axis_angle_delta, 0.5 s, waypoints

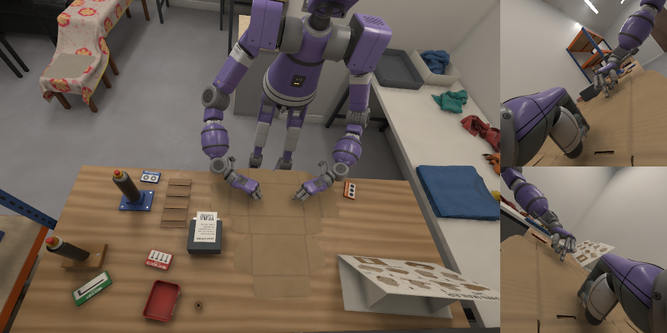R 488 -103 20, 24 54 -81, 33 74 59, 0, tips 21 44 81, 18 48 125, 6 44 74, -10 41 67. L 471 64 26, 35 -48 -81, -47 65 -59, 0, tips 21 -44 81, 17 -48 125, 6 -43 74, -10 -41 66. Base. Camera 922 -210 937, -54 5 -84, -9 99 12

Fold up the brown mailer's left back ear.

right position: 0.0 0.0 -1.0; rotation: -0.25 0.92 -0.31 0.1; thumb: 0.1 0.1 0.0; index: 0.0 0.1 0.0; middle: 0.0 0.0 0.0; ring: 0.0 0.0 0.0
left position: 0.0 0.0 0.0; thumb: 0.0 0.0 0.0; index: 0.0 0.0 0.0; middle: 0.0 0.0 0.0; ring: 0.0 0.0 0.0
base: 0.0 0.0 0.0
